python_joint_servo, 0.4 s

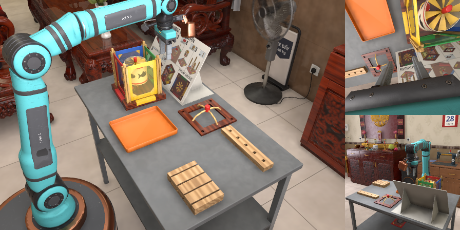R joints 10 4 86 0 89 11, 695 -106 265, 0 1 -100, 36 93 1, 48. Base. Camera -209 -936 918, 58 51 -63, 65 -76 -1
arm.servo_j([0.168, 0.077, 1.498, 0.006, 1.562, 0.195])
arm.gripper.move(0.048)
base.move(0.000, 0.000, 0.000)

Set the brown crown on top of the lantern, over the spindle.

arm.servo_j([0.303, 0.147, 1.516, 0.002, 1.477, 0.038])
